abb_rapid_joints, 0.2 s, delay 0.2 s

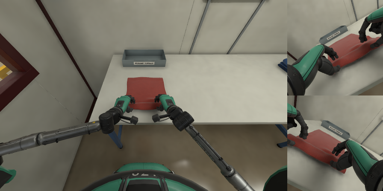R joints -4 27 -27 121 -8 -43 44, 457 -83 845, 39 25 -89, 91 7 41, 25, tips 15 27 124, 24 67 125, 6 67 125, -10 40 66, -21 40 59. L joints 39 52 -77 122 -18 -53 94, 448 67 846, 38 -26 -89, -91 8 -41, 25, tips 15 -26 124, 24 -67 125, 6 -67 125, -10 -41 66, -21 -39 59. Torso joints 290. Base. Head 0 46. Camera 114 0 1340, 64 0 -77, 0 -100 0
T_ROB_R: MoveAbsJ [-3.9,26.8,-27.5,121.4,-8.4,-42.5,44.3], vmax, fine, tool0;
T_ROB_R: g_MoveTo 24.9;
T_ROB_R: Set_thumb [15.3,27.1,124.4];
T_ROB_R: Set_index [23.9,67.0,125.3];
T_ROB_R: Set_middle [6.2,66.9,125.1];
T_ROB_R: Set_ring [-10.2,39.9,66.4];
T_ROB_R: Set_little [-21.1,39.5,58.9];
T_ROB_L: MoveAbsJ [38.8,52.1,-77.2,122.0,-18.1,-53.0,94.2], vmax, fine, tool0;
T_ROB_L: g_MoveTo 25.4;
T_ROB_L: Set_thumb [14.8,-26.5,124.2];
T_ROB_L: Set_index [23.9,-66.8,125.4];
T_ROB_L: Set_middle [6.4,-67.0,125.0];
T_ROB_L: Set_ring [-9.8,-40.5,66.0];
T_ROB_L: Set_little [-21.5,-39.2,59.4];
Set_torso [290.1];
Set_base [0.0,0.0,0.0];
Set_head [-0.1,45.8];

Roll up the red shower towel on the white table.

T_ROB_R: MoveAbsJ [-7.5,26.6,-26.9,121.9,-12.3,-38.5,45.2], vmax, fine, tool0;
T_ROB_R: g_MoveTo 25.9;
T_ROB_R: Set_thumb [15.3,26.1,124.4];
T_ROB_R: Set_index [23.5,66.5,125.0];
T_ROB_R: Set_middle [6.2,66.4,125.2];
T_ROB_R: Set_ring [-10.3,40.1,65.5];
T_ROB_R: Set_little [-21.4,39.7,58.6];
T_ROB_L: MoveAbsJ [37.7,52.7,-79.1,122.2,-24.6,-52.9,97.8], vmax, fine, tool0;
T_ROB_L: g_MoveTo 26.1;
T_ROB_L: Set_thumb [14.8,-26.7,124.1];
T_ROB_L: Set_index [23.8,-66.5,125.3];
T_ROB_L: Set_middle [6.4,-67.2,125.1];
T_ROB_L: Set_ring [-9.8,-40.6,65.8];
T_ROB_L: Set_little [-20.9,-39.3,58.7];
